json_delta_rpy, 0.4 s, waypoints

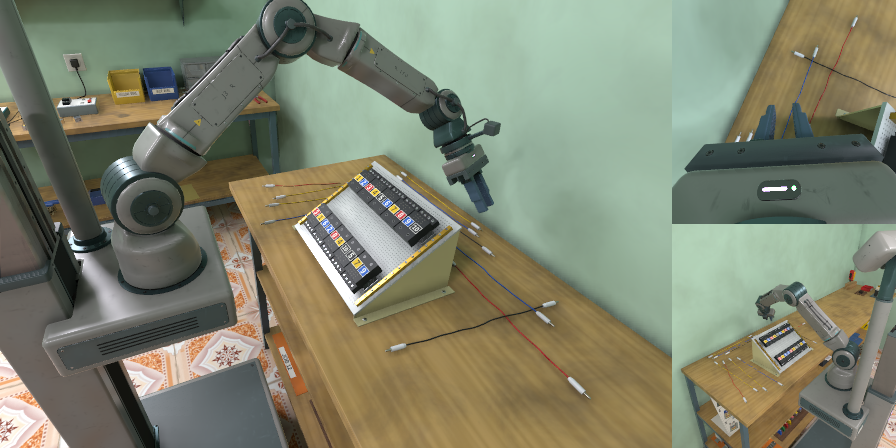R 720 -151 149, 27 -55 -79, -89 -45 0, 24. Base. Camera 124 -675 564, 35 76 -55, 91 -41 1

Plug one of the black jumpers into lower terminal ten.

{"arm": {"position": {"x": 53.1, "y": 4.1, "z": -98.7}, "rotation": {"roll": -6.4, "pitch": -3.5, "yaw": -10.9}}}
